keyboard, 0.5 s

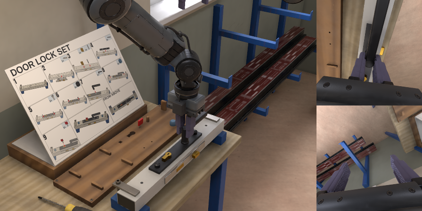R 124 493 1521, 0 100 0, -83 0 -55, 94. L 75 714 1039, 0 100 0, 81 0 -59, 21. Base. Camera 1719, 0 52 86, 100 0 0

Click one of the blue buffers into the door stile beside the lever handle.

L> a1 s1 z13
